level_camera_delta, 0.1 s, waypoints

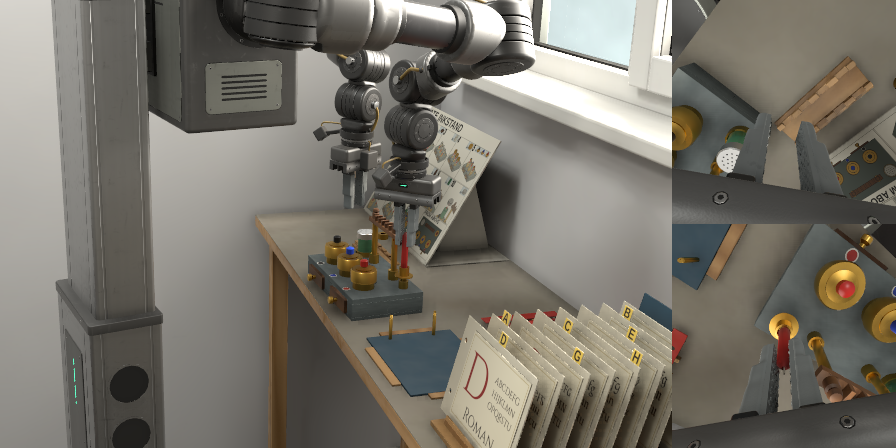R 141 563 1696, 0 100 0, -91 0 42, 11. L 52 569 1956, -1 100 1, 66 0 75, 24. Base. Camera 701, 1 30 95, 100 -3 0

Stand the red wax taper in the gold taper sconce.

R500513500500500500498 L500499499500500500500 B500500500
